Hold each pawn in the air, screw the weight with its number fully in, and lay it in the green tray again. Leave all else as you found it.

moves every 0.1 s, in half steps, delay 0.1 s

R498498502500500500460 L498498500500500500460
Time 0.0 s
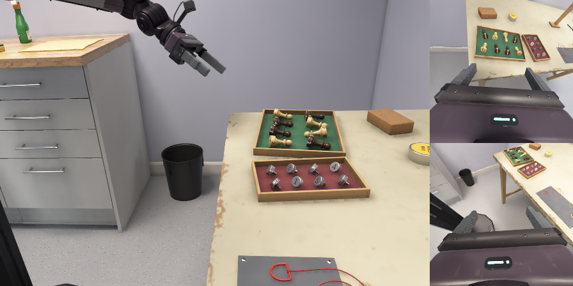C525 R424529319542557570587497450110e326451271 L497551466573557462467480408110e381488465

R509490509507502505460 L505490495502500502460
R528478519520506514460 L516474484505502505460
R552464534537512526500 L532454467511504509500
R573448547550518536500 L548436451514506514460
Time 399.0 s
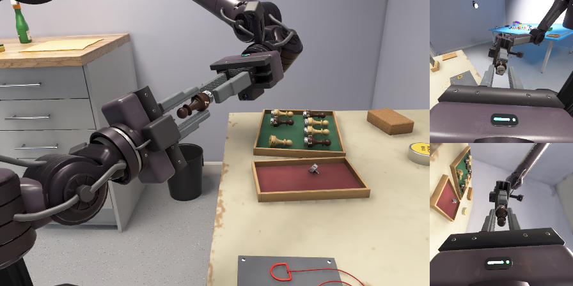C525 R492537369560487579458411518026e376547324 L494536371439513422422509562031e471490473

R496496500430514411500 L496498502570484591500
R496498500428514411500 L496498502570484591500
R496498500430516411500 L498498500570486589500
R496496500430516411500 L498498500570486589500
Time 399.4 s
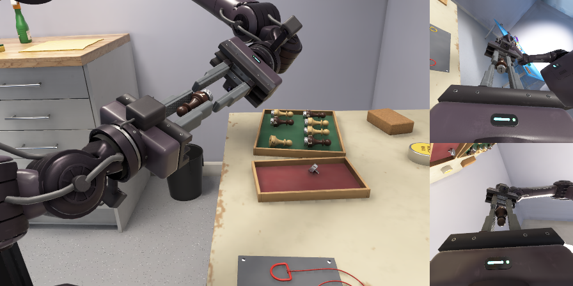C525 R492537369560489579421477557026e374545316 L494536371439513422438430536031e470490473

R498498500430516411500 L496498500570484589500
R498498500430516411500 L496498502570484589500
R496498502430516411500 L496498502570484591500
R496496500430516411500 L496498500570484589500
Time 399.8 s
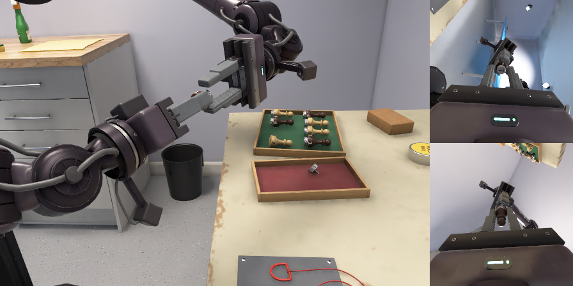C525 R492537369563489577442559556026e372543309 L494536371439513422499401484031e471490473

R496496500430514409500 L496498500570484589500
R496498500430514409500 L496498500570484591500
R496498500432516411500 L496498502570484591500
R496496502432516411500 L496498502570486589500
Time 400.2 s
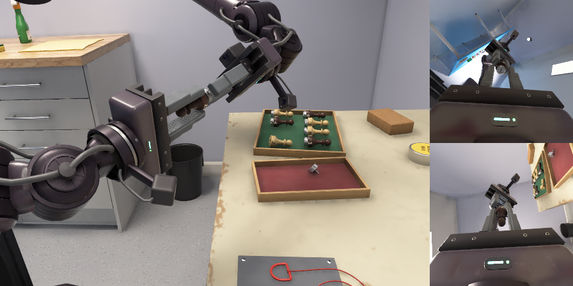C525 R492537369563487576505599513026e371538302 L494536371439513422561444443031e471490473

R496496500430514411500 L496498500570486589500
R498498500430514409500 L496498500570484591500
R498500500430516409500 L496498500570484589500
R496498502430516411500 L496498502570484589500
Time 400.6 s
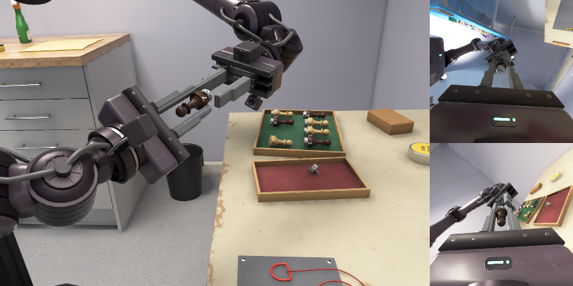C525 R492537369562485577564567462026e373532297 L494536371439513422578528444031e471490473

R496496502430514411500 L496498502570484591500
R496498500430514411500 L496498500568484591500
R496498500432514409500 L498498500568484589500
R498498502432514409500 L496498500570486589500
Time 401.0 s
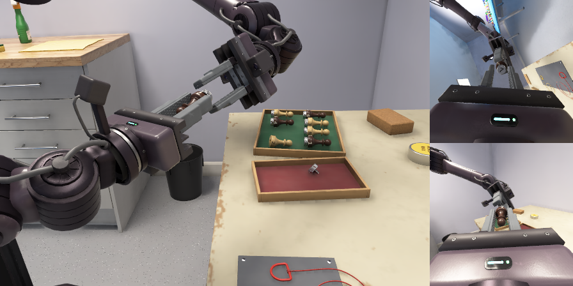C525 R492537369560485578577486438026e377524294 L494536371439513422539591485031e471490473

R498498502439514422500 L496498502561488580482
R496498500465508456500 L496498502535492544500
L496498500511498513500
hold
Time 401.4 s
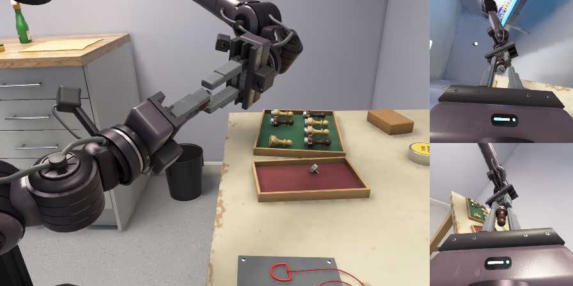C525 R492537369559485580548427451026e380517293 L494537371439514422486595527031e471490473

hold
hold
hold
hold
R498498502509498511500 L496498502491502489500
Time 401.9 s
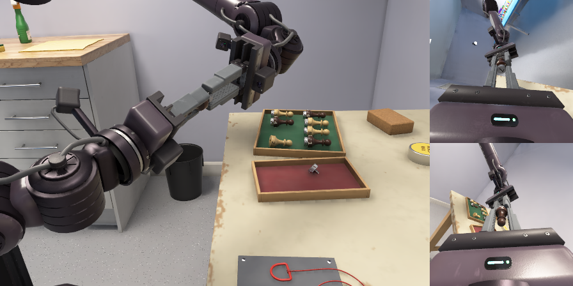C525 R492537369559485580547427451026e380518293 L494536371439513422485595528019e471490472

R498498502535492546500 L496498500465506454500
R498498500560488575500 L494498499441512423500
R496498500568486587500 L494498499432516411500
R496498500570486589500 L494498497430516409500
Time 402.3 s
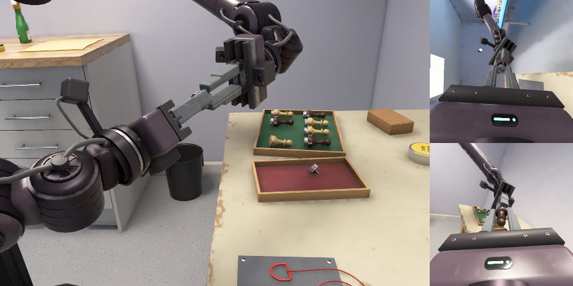C525 R492537369559484579569459440026e378521293 L494537371439513422518598503019e471490473

R498498500570486589500 L494498499430516411500
R498498502570486589500 L494498499430516411500
R498498502570486589500 L496498500430514409500
R498498502570484589500 L496498498430514409500
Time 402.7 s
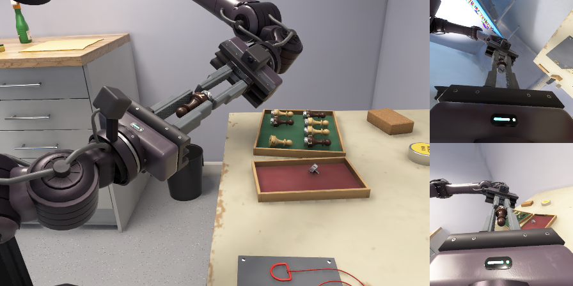C525 R492537369562485577574544449026e374529296 L494536371439513422570554453019e471490472

R498496502570484589500 L496498498430514409500
R498496502570486589500 L496498500430514409500
R496496504570486587500 L496498500430514409500
R496498504570486587500 L496500500430514409500
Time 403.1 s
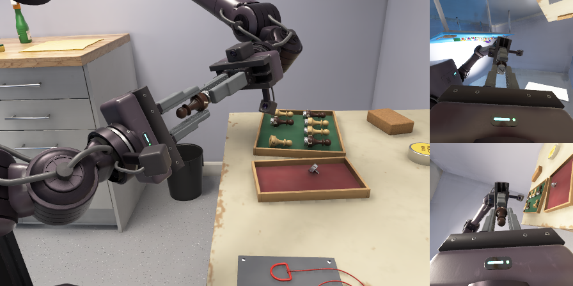C525 R492537369563486576525597496026e371536300 L494536371439513422572470438019e471490473

R498498504570484589500 L498500498430514409500
R498496502570484589500 L498498498430514409500
R496498504570484589500 L498498498430514409500
R496498504572484589500 L496500500430514409500
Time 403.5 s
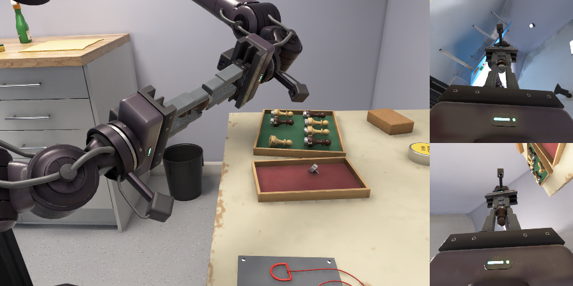C525 R492537369563489576459579546026e371542306 L494536371439513422522408468019e471490472

R496498504572484589500 L496498500430514409500
R498498504570484589500 L498498500430514409500
R498498504568484589500 L498498500430514409500
R496498504568484589500 L496498500430514409500
